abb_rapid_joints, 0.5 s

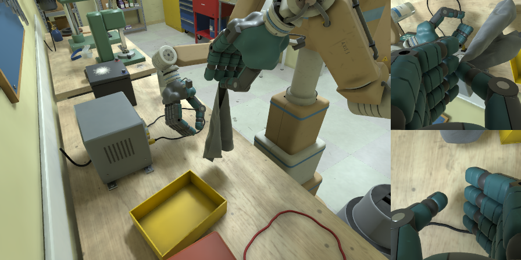R joints 26 3 75 39 -97 7, 524 -57 987, -5 57 -82, 100 9 0, 25, tips 0 -27 181, 43 24 184, 14 24 184, -14 24 184, -43 24 184. L joints 30 22 115 65 -110 -58, 497 112 1249, 16 -60 -78, 26 79 -56, 0, tips 0 13 181, 43 -6 184, 14 -6 184, -14 -6 184, -43 -6 184. Torso joints 747. Camera 823 552 1514, -36 -69 -63, -87 50 -6
T_ROB_R: MoveAbsJ [25.5,2.8,75.3,39.4,-96.6,6.7], vmax, fine, tool0;
T_ROB_R: g_MoveTo 25.3;
T_ROB_R: Set_thumb [0.0,-27.0,180.6];
T_ROB_R: Set_index [42.7,24.1,183.6];
T_ROB_R: Set_middle [14.2,24.1,183.6];
T_ROB_R: Set_ring [-14.2,24.1,183.6];
T_ROB_R: Set_little [-42.7,24.1,183.6];
T_ROB_L: MoveAbsJ [29.8,21.6,115.3,64.5,-110.0,-58.5], vmax, fine, tool0;
T_ROB_L: g_MoveTo 0.0;
T_ROB_L: Set_thumb [0.0,13.0,181.0];
T_ROB_L: Set_index [42.7,-5.9,184.2];
T_ROB_L: Set_middle [14.2,-5.9,184.2];
T_ROB_L: Set_ring [-14.2,-5.9,184.2];
T_ROB_L: Set_little [-42.7,-5.8,184.2];
Set_torso [746.8];

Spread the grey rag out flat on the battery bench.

T_ROB_R: Set_thumb [0.0,-27.1,180.5];
T_ROB_R: Set_index [42.7,24.1,184.0];
T_ROB_R: Set_middle [14.2,24.1,184.0];
T_ROB_R: Set_ring [-14.2,24.1,184.0];
T_ROB_R: Set_little [-42.7,24.1,184.0];
T_ROB_L: MoveAbsJ [29.9,22.6,115.3,65.5,-109.5,-108.4], vmax, fine, tool0;
T_ROB_L: Set_thumb [0.0,2.9,176.9];
T_ROB_L: Set_index [42.7,-1.1,182.3];
T_ROB_L: Set_middle [14.2,-1.1,182.3];
T_ROB_L: Set_ring [-14.2,-1.1,182.3];
T_ROB_L: Set_little [-42.7,-1.1,182.3];
